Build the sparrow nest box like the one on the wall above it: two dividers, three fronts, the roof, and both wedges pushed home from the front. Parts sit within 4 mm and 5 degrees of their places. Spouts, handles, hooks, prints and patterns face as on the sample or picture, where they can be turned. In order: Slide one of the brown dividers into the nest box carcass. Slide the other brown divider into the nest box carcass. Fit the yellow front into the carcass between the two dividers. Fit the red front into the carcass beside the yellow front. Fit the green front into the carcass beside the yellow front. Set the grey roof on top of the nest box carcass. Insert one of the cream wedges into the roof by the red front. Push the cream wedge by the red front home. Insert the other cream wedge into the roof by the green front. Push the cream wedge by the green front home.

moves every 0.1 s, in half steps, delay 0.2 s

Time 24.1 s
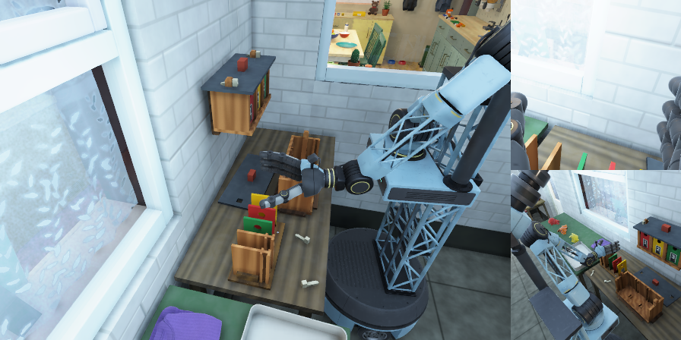C538 R510648425400507503502488599152t500408676i530590678m500590678r470590678e642547413

hold
Re491494509
Re477484522
R499500502e468478528
Re467478532
Re467480532
Re468480533
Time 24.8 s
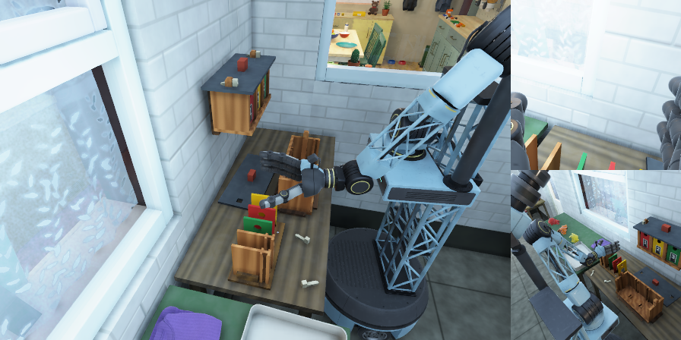C538 R510649425400507503502488599152t500408676i530590678m500590678r470590678e636543418

Re469482531
Re469484531
Re468486530
Re469486531
Re470488529
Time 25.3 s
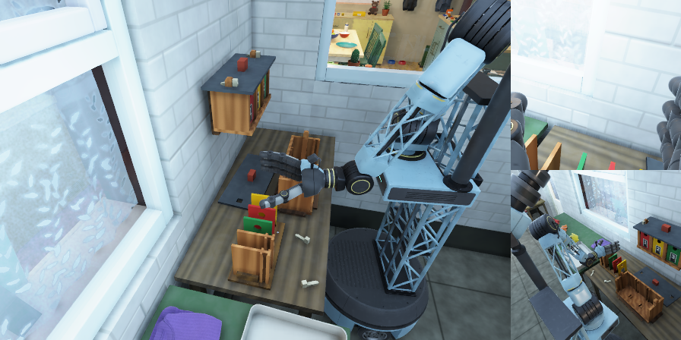C538 R510648425400507503502488599152t500408676i530590678m500590678r470590678e628539426

Re471490528
R500500500e471490528
Re471490528
Re474492527
Re474492527
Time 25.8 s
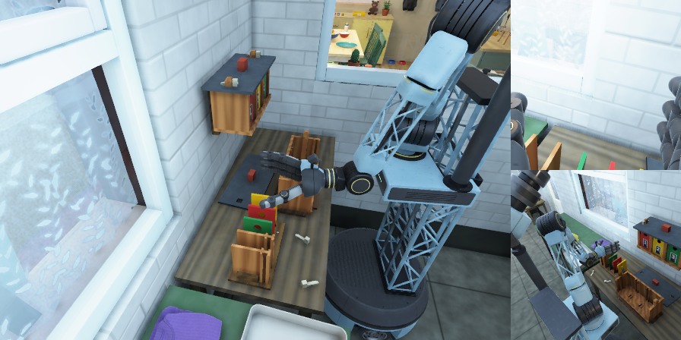C538 R510648425400507503502488599152t500408676i530590678m500590678r470590678e620536434

Re474494527
Re475494525
Re475494525
hold
Re490498510
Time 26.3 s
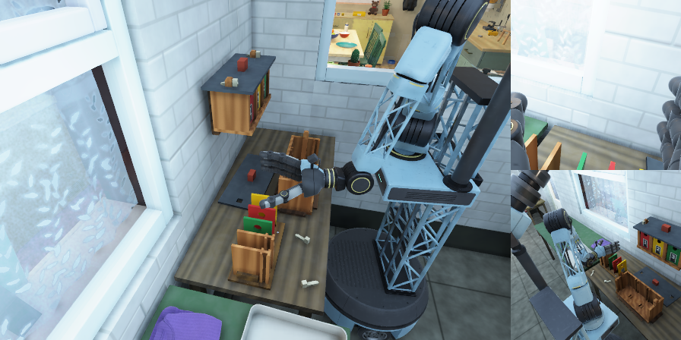C538 R510648425400507503502488599152t500408676i530590678m500590678r470590678e614535440

hold
hold
hold
hold
B498500500
B489500500
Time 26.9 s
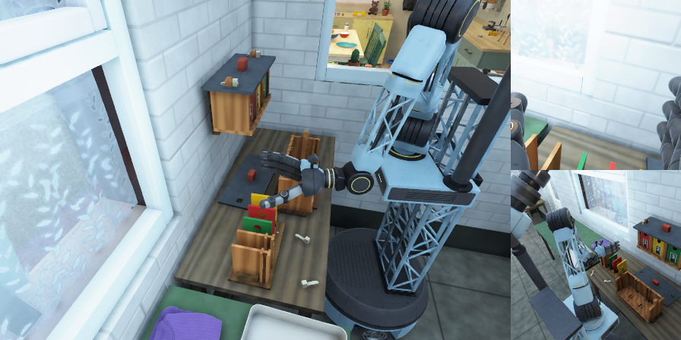C538 R510648425400507503502488599152t500408676i530590678m500590678r470590678e612535442

B474500500
B458500500
B449500500
B446500500
B449500500
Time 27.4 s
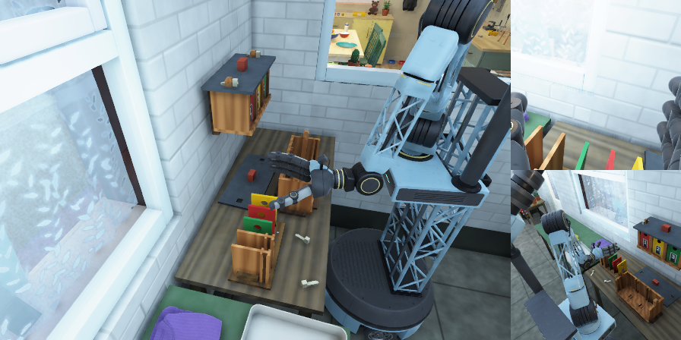C538 R523648423400507503502488599152t500408676i530590678m500590678r470590678e628535440

B458500500
B472500500
hold
hold
hold
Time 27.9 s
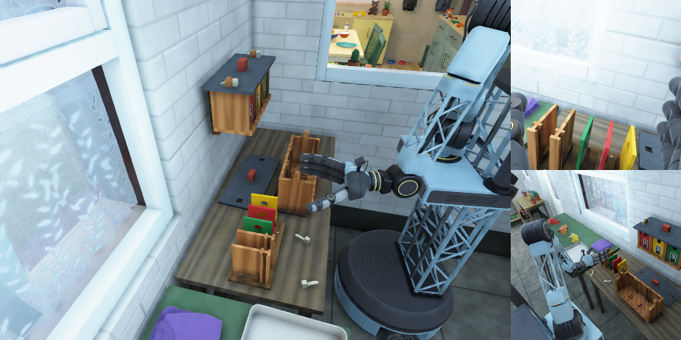C538 R544648421400507503502488599152t500408676i530590678m500590678r470590678e647535438

hold
hold
R499498502
R499494502e500494500
R500486500e498486499
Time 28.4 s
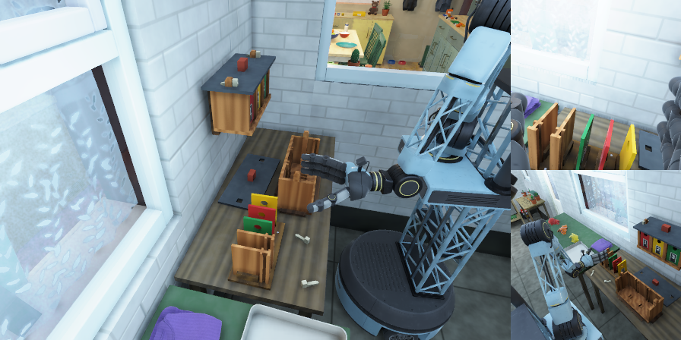C538 R544648421400507503502488599152t500408676i530590678m500590678r470590678e646534438

R500480500e498480499
R500474500e498474499
R502466501e501466498
R500460500e501460498
R500456500e502456501
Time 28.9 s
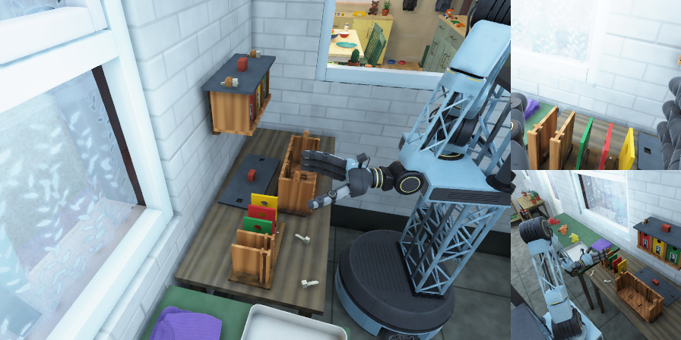C538 R543643421400507503502488599152t500408676i530590678m500590678r470590678e646528438

R499450502e503452506
R501446503e504450509
R502450501e502452505
R500456500e500456500
R498458499e499458497
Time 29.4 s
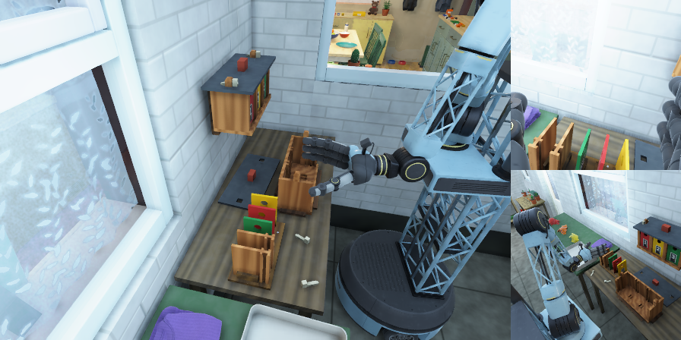C538 R544630421400507503502488599152t500408676i530590678m500590678r470590678e647516439

R500456500e502456501
R502458501e500458500
R502458501e500458500
R500460500e499460497
R500458500e500458500
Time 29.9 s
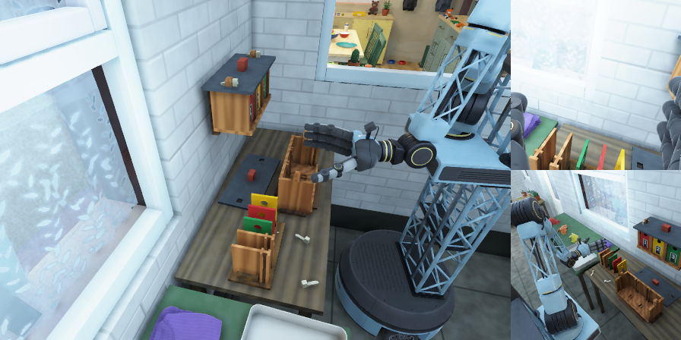C538 R544619421400507503502488599152t500408676i530590678m500590678r470590678e647504439

R499458502e498458499
R499456502e500456500
R500458500e501458498
R500458500e500460500
R500460500e498460499
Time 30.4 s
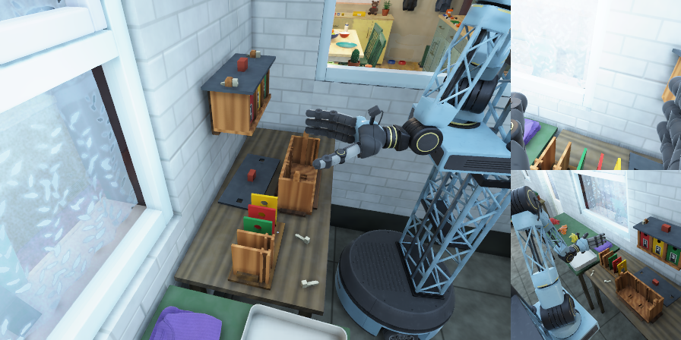C538 R543607421400507503502488599152t500408676i530590678m500590678r470590678e647493439

R499460502e498460499
R500460500e499460497
R502456501e502456501
R502456501e500456500
R499454502e499456502
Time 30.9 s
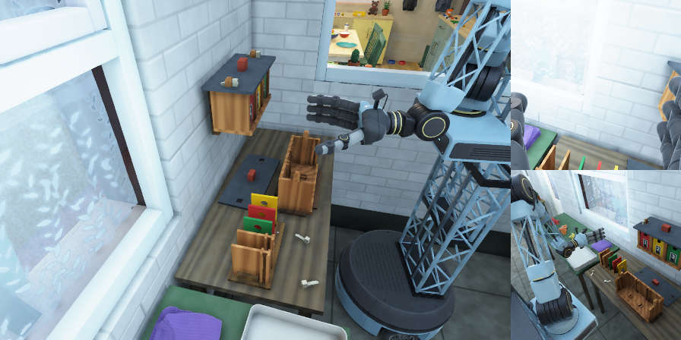C538 R543597421400507503502488599152t500408676i530590678m500590678r470590678e647482439

R500458500e500458500
R500460500e500460500
R500460500e499460497
R500456500e500458500
R500458500e499458497
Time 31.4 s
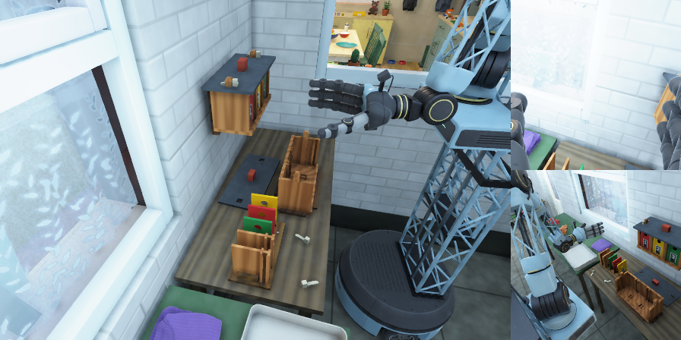C538 R543585421400507503502488599152t500408676i530590678m500590678r470590678e647471439

R501458503e499458497
R500456500e500456500
R500454500e501456503
R499456502e500458500
R501458503e500458500
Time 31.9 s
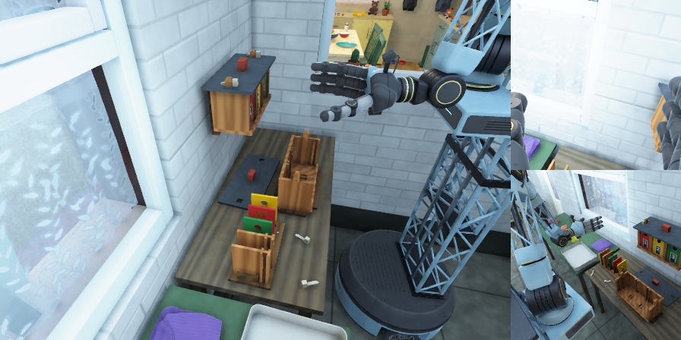C538 R543574421400507503502488599152t500408676i530590678m500590678r470590678e647459439

R500460500e498460499
R500460500e498460499
R500458500e500458500
R500458500e500458500
R502458501e500458500
